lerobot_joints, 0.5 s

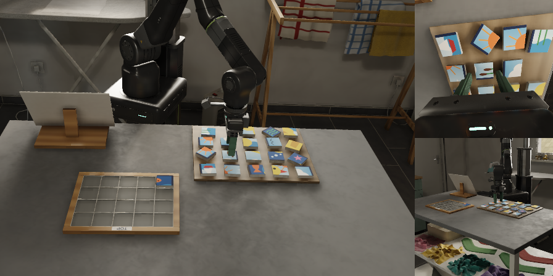R joints -62 46 76 0 58 131, 375 463 54, 0 0 -100, -93 -36 0, 55. Torso joints 456. Base. Camera 1543 731 862, -80 -24 -55, -32 94 6
{"j1.pos": -62.4, "j2.pos": 46.1, "j3.pos": 75.8, "j4.pos": 0.0, "j5.pos": 58.1, "j6.pos": 131.1, "grip.pos": 50, "t1.pos": 455.8, "forward.pos": 0.0, "left.pos": 0.0, "turn_left.pos": 0.0}

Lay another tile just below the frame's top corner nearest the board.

{"j1.pos": -62.4, "j2.pos": 48.2, "j3.pos": 76.6, "j4.pos": 0.0, "j5.pos": 54.9, "j6.pos": 130.7, "grip.pos": 39, "t1.pos": 455.8, "forward.pos": 0.1, "left.pos": 0.0, "turn_left.pos": 0.0}
